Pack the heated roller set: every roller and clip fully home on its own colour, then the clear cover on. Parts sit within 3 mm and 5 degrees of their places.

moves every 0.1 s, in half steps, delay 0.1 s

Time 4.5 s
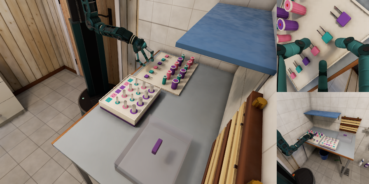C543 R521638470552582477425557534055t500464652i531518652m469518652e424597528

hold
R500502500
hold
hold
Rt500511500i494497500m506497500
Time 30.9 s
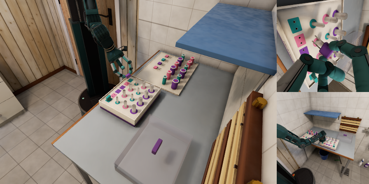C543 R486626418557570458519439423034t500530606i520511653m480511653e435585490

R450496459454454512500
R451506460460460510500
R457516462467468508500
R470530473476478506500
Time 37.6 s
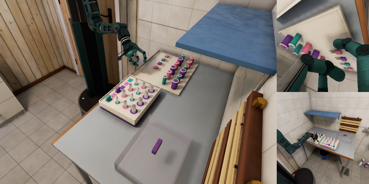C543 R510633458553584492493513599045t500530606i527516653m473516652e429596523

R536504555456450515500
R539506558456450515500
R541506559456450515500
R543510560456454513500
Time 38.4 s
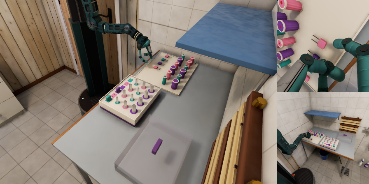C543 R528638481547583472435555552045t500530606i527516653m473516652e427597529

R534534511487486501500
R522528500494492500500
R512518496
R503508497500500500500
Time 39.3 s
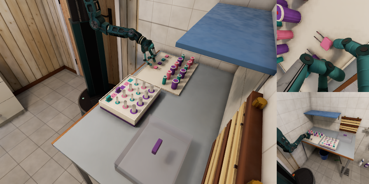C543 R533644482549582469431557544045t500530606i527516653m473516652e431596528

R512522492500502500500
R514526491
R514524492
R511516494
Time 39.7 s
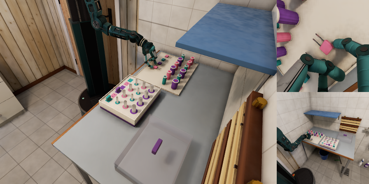C543 R536648481548582469431557544045t500530606i527516653m473516652e434596527

R506512496
hold
hold
R500500500i499500500
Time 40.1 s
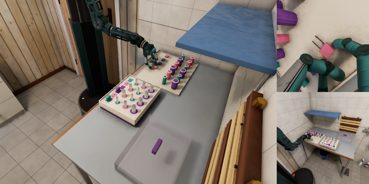C543 R537650480548582469431557544045t500530606i527516653m473516652e437595526

hold
Ri491495500m509495500
hold
Ri489494498m510494498
Ri488493496m511493497
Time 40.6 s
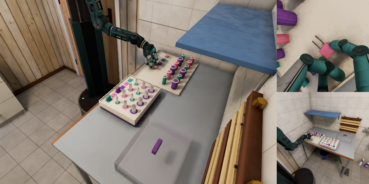C543 R537651480548582469431557544035t500530606i521512653m479512653e437595526

Ri487492494m512493495
Ri488493495
Rm512493495
hold
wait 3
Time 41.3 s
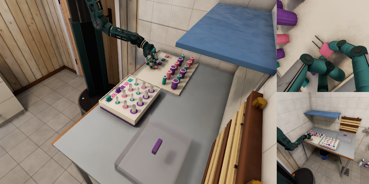C543 R537651480548582469431557544034t500530606i519511653m480512653e437595526

hold
R500494500
R500486500
R494470493506506496500
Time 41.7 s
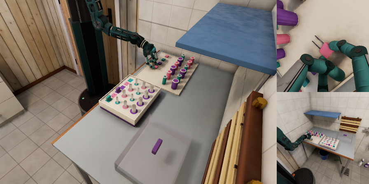C543 R537649480548582469431557544034t500530606i519511653m480512653e436595526

R486454486512514492500
R472450472522526487500
R460454459531538482500
R453464449537546476500
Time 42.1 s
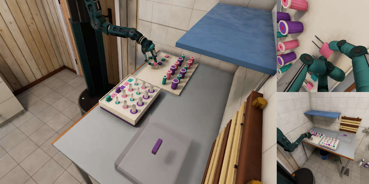C543 R532640474551582472446555564034t500530606i519511653m480512653e432596526

R453474449540550475500
R456484453541552473500
R458486454541552473500
R461488457540552475500
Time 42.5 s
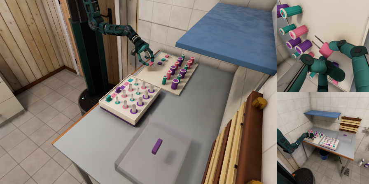C543 R522635464558578477485538591034t500530606i519511653m480512653e429596526

R462488459542552476500
R463490462543552474500
R463490462543552474500
R465490463543552474500
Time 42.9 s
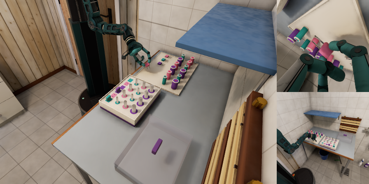C543 R515633457563574478521512597034t500530606i519511653m480512653e429596525

R467490463543550474500
R466490465543550474500
R464490465543552474500
R465490463542552476500
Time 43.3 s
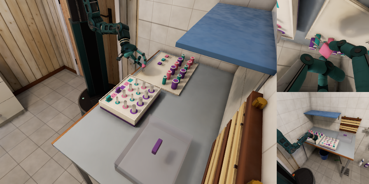C543 R508631450569568475554475581034t500530606i519511653m480512653e429596523

R465490463542550476500
R463488462543550474500
R461490461543550474500
R460488459543552474500
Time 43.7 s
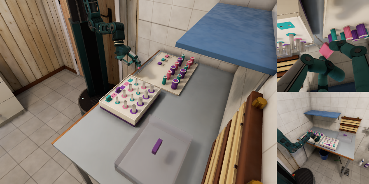C543 R499628440571562468570440538034t500529606i519511653m480512653e431595517

R461488457542550476500
R458490454540548475500
R456494453537546476500
R454500452534540479500
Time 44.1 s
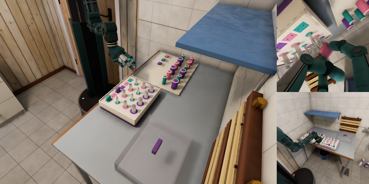C543 R492626432570560461564423499034t500530606i519511653m480512653e431594511

R457510455528532483500
R467524468520524488500
R480534479514516492500
R491532490508508497500
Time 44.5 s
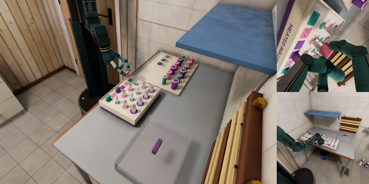C543 R483631423568559457551419470034t500530606i519511653m480512653e430592504

R497520497503504499500
R500510500
hold
hold
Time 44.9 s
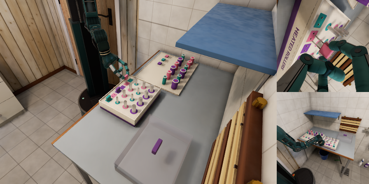C543 R483634423568559456550419468034t500530606i519511653m480512653e430592504

hold
R502502501
R504506501499500497500
R502506501
R500506500
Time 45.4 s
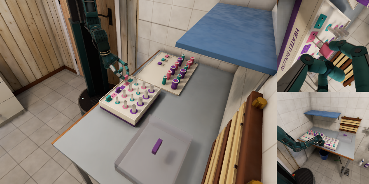C543 R484634423568559456549419468034t500530606i519511653m480512653e430592504

R500506500
R500506500
R500508500
R500508500
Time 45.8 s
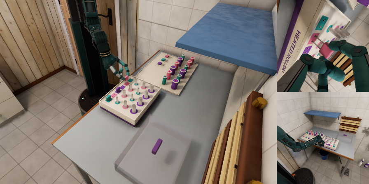C543 R484636423568558456549419468033t500529606i519511653m480512653e429592504

R500506500
hold
hold
hold
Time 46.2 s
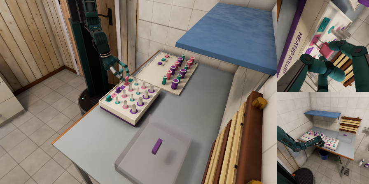C543 R484637423568558456549419468034t500530606i519511653m480512653e429592504

R500506500502498501500
R501512498504498501500
R499520497
R499524497
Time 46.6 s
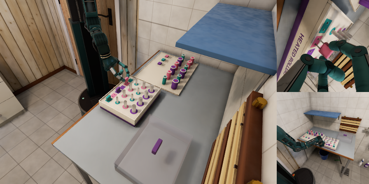C543 R484638423568559458550420468034t500530606i519511653m480512653e430592504

R500520500
R500514500
hold
hold
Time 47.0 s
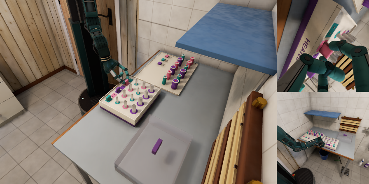C543 R483642423568559458550420467034t500530606i519511653m480512653e430592503

R500500500
hold
Ri506504500m494504500
Ri508505499m492505499
hold
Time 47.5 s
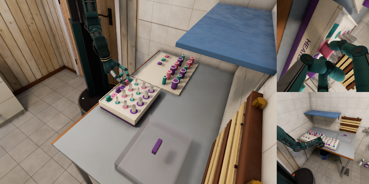C543 R483642423568559458550420467039t500530606i523513652m476514653e430592503

Ri505503500m495503500
Ri501500500m500500501
Ri499499500
Rm502499500
hold
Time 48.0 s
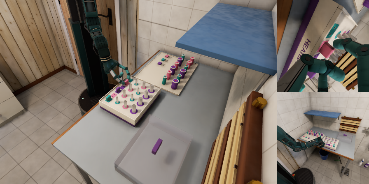C543 R483642423568559458550420467044t500530606i526515652m473515653e430592503

hold
Rm501499500
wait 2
R500488500
R502474501
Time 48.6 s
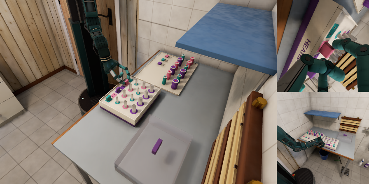C543 R483642423568559458550420467043t500529606i526515652m475515653e430592503

R504458506499496502500
R509450514496494505500
R522454532493488508500
R537466553489482511500
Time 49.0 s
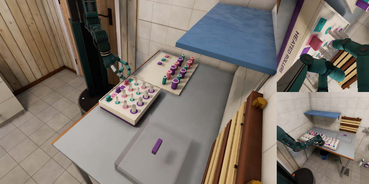C543 R485633425568560458553420471043t500530606i526515652m475515653e430592504

R551480574483472515500
R559492585479462522500
R560502588475456525500
R558504583471452525500
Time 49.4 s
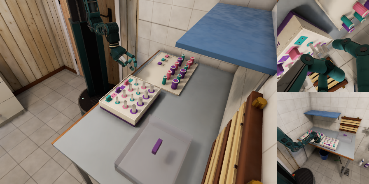C543 R497630443568565467569428499043t500530606i526515652m475515653e432594514

R554504577468448526500
R551504574470446527500
R548504568470446527500
R547504566469446524500
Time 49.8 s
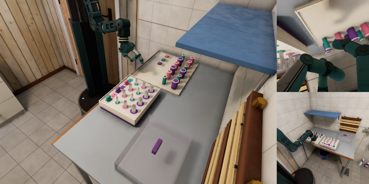C543 R507631457566572477574444536043t500530606i526515652m475515653e433595518

R544504562467446524500
R542504562467446524500
R542504562467444524500
R543504560468444522500
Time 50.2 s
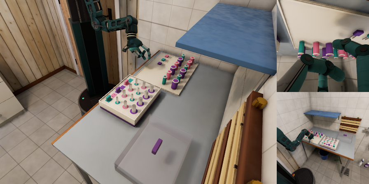C543 R516632471560579484560470574043t500530606i526515652m475515653e435595523

R543502560466444521500
R541504559464446520500
R541504561464446520500
R542504562464446520500
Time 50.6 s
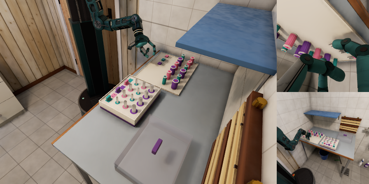C543 R525633483552584486527499596043t500530606i526515652m475515653e437595526

R542504562463446518500
R542504562463446518500
R544504564464446516500
R547504568462446515500
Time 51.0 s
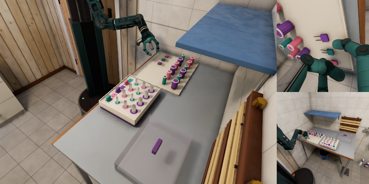C543 R534634496546587482486527595043t500530606i526515652m475515653e439595529

R549504573463446513500
R550504575463448511500
R552508576464452510500
R555512573467456508500
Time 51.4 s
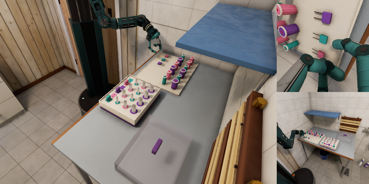C543 R546635514545585474446550568042t500529606i526515652m475515653e445593534

R556520565472464506500
R553528551479474505500
R543534528487482501500
R533532509493488502500
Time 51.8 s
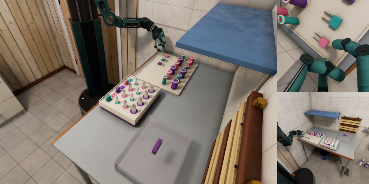C543 R556640524548582469433557547043t500530606i526515652m475515653e452590538

R519524497
R510514495
hold
hold
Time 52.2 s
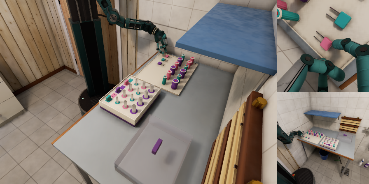C543 R560644524548582469431557544043t500530606i526515652m475515653e458588539

R500500500
hold
R501502498
R506510496
R511520494
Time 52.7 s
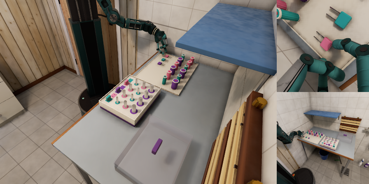C543 R560645523548582469431557544042t500529606i526515652m475515653e459587538

R516524491
R514524491
R511518494
R506510496
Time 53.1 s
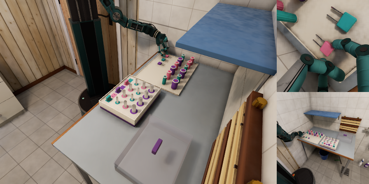C543 R563650522548582469431557544043t500530606i526515652m475515653e463584539

R503504499
hold
hold
hold
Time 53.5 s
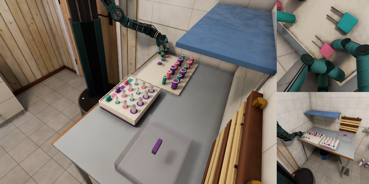C543 R564651522548582469431557544043t500530606i526515652m475515653e465583539

Ri493496501m507496501
Ri490494499m511494498
Ri490494498m512493497
Ri488493496m513492495
Ri487493495m514492493
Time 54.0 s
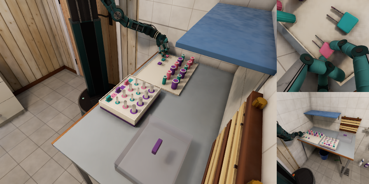C543 R564651522548582469431557544034t500530606i521512653m481511653e465583539

hold
hold
hold
hold
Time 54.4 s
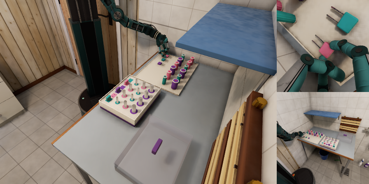C543 R564651522548582469431557544033t500530606i521512653m482511652e465583539

R500490500
R499480497500502500500
R494466489501506498500
R483454478505510498500
